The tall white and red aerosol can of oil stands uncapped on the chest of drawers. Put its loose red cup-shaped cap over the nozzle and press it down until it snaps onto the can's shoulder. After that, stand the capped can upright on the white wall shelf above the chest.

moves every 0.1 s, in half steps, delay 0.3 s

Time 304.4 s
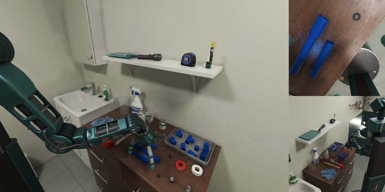C525 R502638371505600500438503421148t500416653i573542653m427542653e424587343

hold
R507486505502498499500
R514464514506498495500
R526440525508496491500
R531422532511492488500
R532408536513490487500
R530400537513490487500
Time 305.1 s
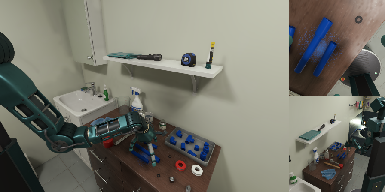C525 R504633373507600503439507421148t500416653i573542653m427542653e424587343

R526398538513490487500
R523396535513488484500
R516394533513486484500
R511394532510486484500
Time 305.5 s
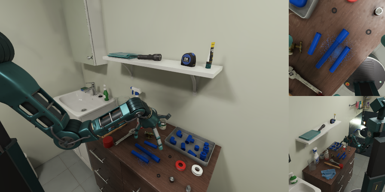C525 R510614381516598512446519418148t500416653i573542653m427542653e430584345

R508394532510486484500
R504394530510484484500
R498392530509484482500
R494392528509484482500
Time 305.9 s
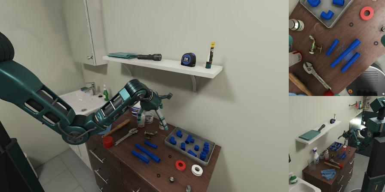C525 R514592388526594522457531415148t500416653i573542653m427542653e437580347

R489392524508482481500
R485392523506482479500
R481394521506482479500
R478394520505480478500
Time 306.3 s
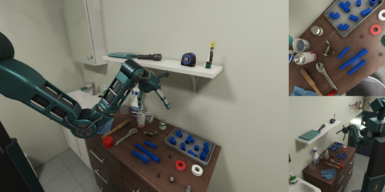C525 R514569394534589531472542414148t500416653i573542653m427542653e445575350

R474394519504480476500
R470394517504480476500
R467394516504480476500
R466394515503480475500
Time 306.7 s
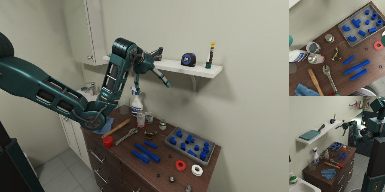C525 R510546399543581540491548413148t500416653i573542653m427542653e452568352

R464396513500480474500
R465396510499480473500
R466394512501480473500
R469394512503480475500
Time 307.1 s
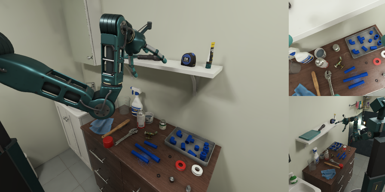C525 R503524402551571548512549414148t500416653i573542653m427542653e461557355

R474398513501482479500
R482402512502484483500
R489416512504486489500
R496436511505490493500
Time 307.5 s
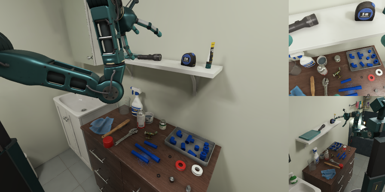C525 R496502405556561556533545417148t500416653i573542653m427542653e469543358

R498462507503494495500
R500484503
hold
hold
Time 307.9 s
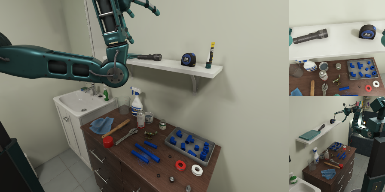C525 R494486408556556562544544421148t500416653i573542653m427542653e474528359

R498504501
R493524501498502504500t500506500i495497500m505497500
R485548504496504508500t500512500i490494500m510494500
R478572505494506512500t500511500i490494500m510494500
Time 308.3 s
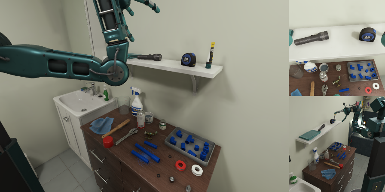C525 R494485408556555562545543422148t500416653i573542653m427542653e474526359

R474590506494508515500t500509500i491495500m509495500
R472602507494510518500t500506500i491495500m509495500
R472604507492510519500t500505500i491495500m509495500
R471604505491508520500t500505500i491495500m509495500
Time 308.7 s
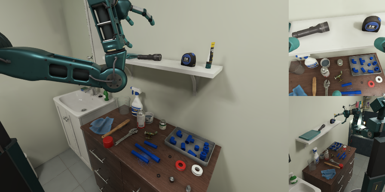C525 R491496408554560559539544419128t500428653i562536653m438536653e472533361

R471606505491508520500t500507500i491495500m509495500
R471606505492508519500t500508500i497498500m503498500
R469604507491508518500t500508500i496498500m504498500
R468604505489510519500t500502500i499500500m501500500
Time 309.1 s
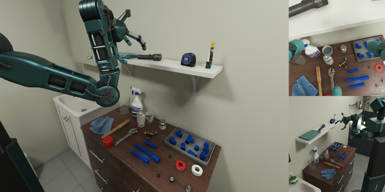C525 R485518409549570552528544415107t500435653i552530653m448530653e463550364

R468604505488510520500t500503500i489494499m511494499
R467604504488508520500t500499500i499499500m501499500
R464604503488508517500t500504500
R463602502488510517500
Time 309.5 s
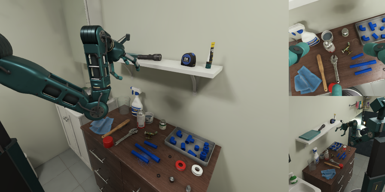C525 R478540410542579544516542410096t500442653i548528653m452528653e450566365

R463602502488510517500
R462602500487510519500
R459602500485510517500
R458600498487510516500
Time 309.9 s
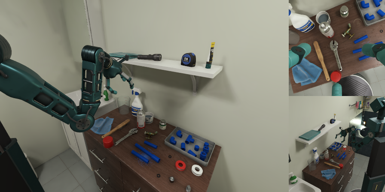C525 R471562411534588535505535406091t500446653i546527653m454527653e434578362

R458600498487512516500
R458600498487512516500
R458602498487512516500
R456602497487512516500
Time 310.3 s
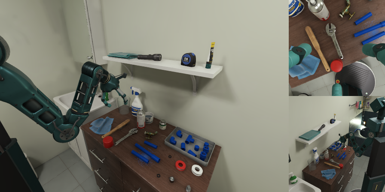C525 R462584410525594524494526404091t500446653i547527653m453527653e418587356

R458600498489512514500
R458600498490510516500
R459600500490510516500
R462596500490510516500
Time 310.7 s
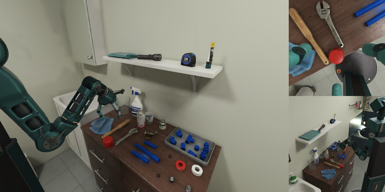C525 R453605410515598512483515403091t500446653i547527653m453527653e405591349

R464588501490510513500
R472570500493508511500
R480550501493506508500
R490526500
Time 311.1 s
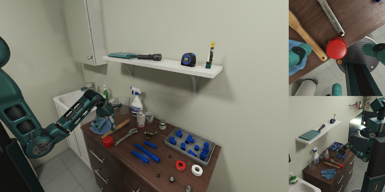C525 R444626409505600504475505403091t500446653i547527653m453527653e399592343

hold
hold
hold
hold
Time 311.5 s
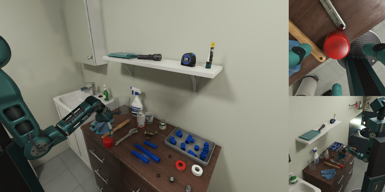C525 R440635409500600500471500404091t500446653i547527653m453527653e397592341

R500502500
R500510500e500510500
R500524500e500524500
R500540500e500538500
R500552500e499544498
R500554500e499544498
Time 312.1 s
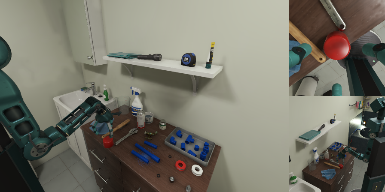C525 R440636409500600500471500404091t500446653i547527653m453527653e397593341

R500548500e499544498
R500542500e500544500
R500540500e500544500
R500534500e501542502
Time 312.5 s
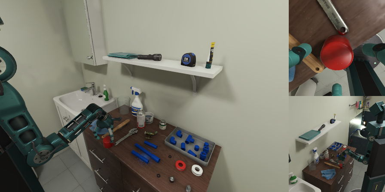C525 R440647409500600500471500404091t500446653i547527653m453527653e397601341

R502520499e503534503
hold
R500500500
hold
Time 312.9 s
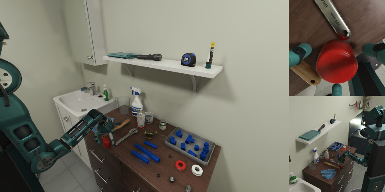C525 R440655409500600500471500404091t500446653i547527653m453527653e397610341

hold
hold
Rt500504500i496498500m504498500
hold
Rt500505500i496498500m504498500
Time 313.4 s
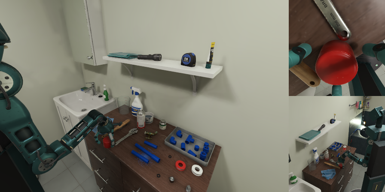C525 R440655409500600500471500404091t500446653i547527653m453527653e397612341

Rt500505500i496498500m504498500
Rt500505500i496497500m504497500
Rt500505500i496497500m504497500
Rt500506500i495497500m505497500
Rt500506500i495497500m505497500
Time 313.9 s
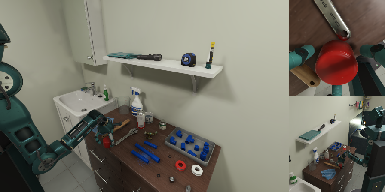C525 R440655409500600500471500404081t500452653i543525653m457525653e397612341

Rt500506500i495497500m505497500
Rt500506500i495497500m505497500
Rt500506500i495497500m505497500
Rt500503499i497498499m502499499
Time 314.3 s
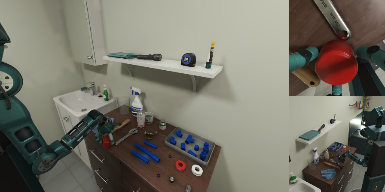C525 R440655409500600500471500404068t500459653i537521653m463521653e397612341

Rt500506498i492496498m507496498
Rt500510497i487493496m512493496
Rt500512497i486492496m514492496
Rt500511497
R500486500
R501466502
R504442505
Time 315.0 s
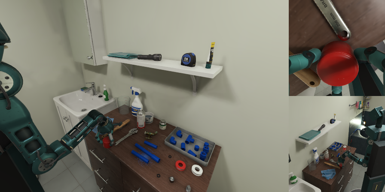C525 R440655409500600500471500404060t500463653i534520653m467519652e397612341

R508422507
R514408511502500499500
R524402520503500497500
R534406529505500496500
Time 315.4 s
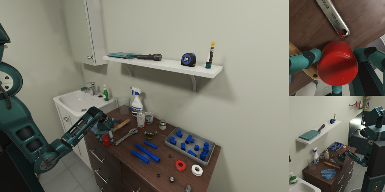C525 R440648410500600500471500404059t500464652i533519653m467519652e398612343

R544414539506500495500
R555426548506500495500
R564438557505500496500
R570450561505500496500
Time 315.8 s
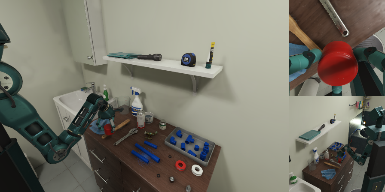C525 R445629414502600503471503404059t500464652i533519653m467519652e406610353

R574462566506500495500
R577472566508500494500
R578480568506500495500i487492496m511494497
R579488570505500496500
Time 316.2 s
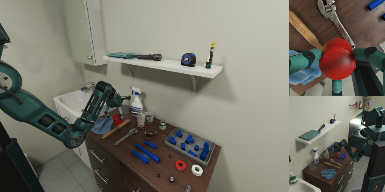C525 R458615425505600506471508405058t500463652i534519653m468518652e419603367

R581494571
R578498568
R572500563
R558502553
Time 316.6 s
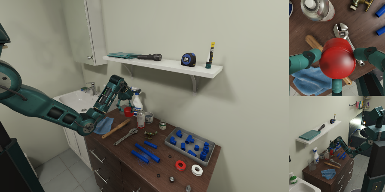C525 R474611439508599510471512405058t500463652i534519653m469518652e429594377

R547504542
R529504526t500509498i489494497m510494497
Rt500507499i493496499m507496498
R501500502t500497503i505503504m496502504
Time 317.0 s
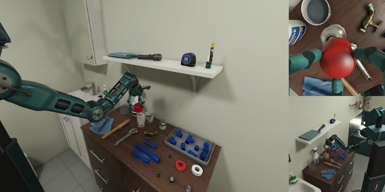C525 R489610452508599510472512405048t500468651i529517651m473516651e438582385

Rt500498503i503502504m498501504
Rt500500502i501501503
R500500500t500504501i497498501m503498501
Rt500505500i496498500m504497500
